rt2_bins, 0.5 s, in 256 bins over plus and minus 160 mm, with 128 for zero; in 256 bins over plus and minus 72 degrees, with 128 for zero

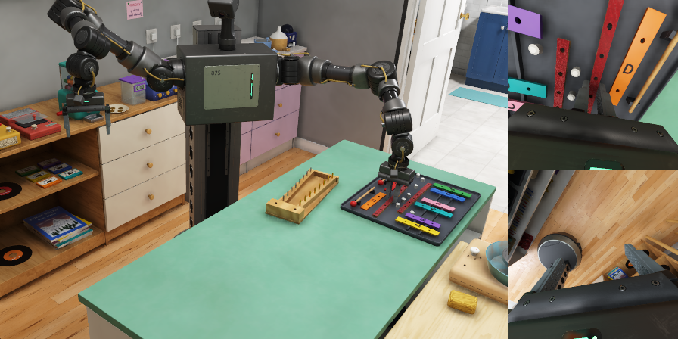R 350 -528 1027, 0 0 -100, 0 -100 0, 110. L 592 463 798, 0 0 -100, -80 -60 0, 15. Base. Camera 1994 -528 1688, -85 29 -44, 30 95 5

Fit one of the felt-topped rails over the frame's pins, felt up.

0 128 128 128 128 128 128 0 126 124 175 129 129 129 255 128 128 128
